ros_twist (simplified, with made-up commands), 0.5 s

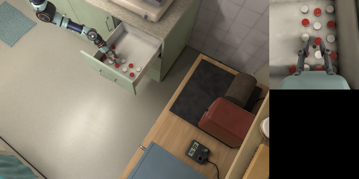R 276 206 80, 59 22 -78, 35 -94 0, 36. Base. Camera 1040 -1 1337, -34 14 -93, 57 82 -8

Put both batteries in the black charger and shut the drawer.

twist: {linear: {x: 0.003, y: 0.003, z: -0.059}, angular: {x: 0.00, y: 0.00, z: 0.00}}
gripper: {position: 0.036}
cmd_vel: {linear: {x: 0.000, y: 0.000}, angular: {z: 0.000}}
